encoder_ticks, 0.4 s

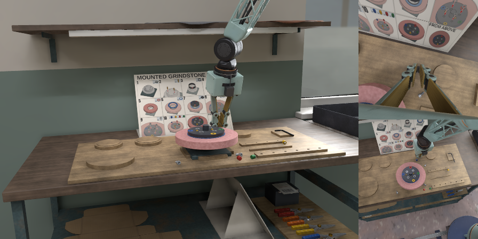R joints -32 39 106 -18 23 42, 756 404 48, 26 2 -97, 9 -100 0, 12. Torso joints 25. Base. Camera -508 852 381, 95 -21 -21, -23 -97 -3
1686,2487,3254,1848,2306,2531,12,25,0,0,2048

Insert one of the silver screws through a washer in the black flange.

1692,2436,3331,1789,2300,2672,0,25,0,0,2048
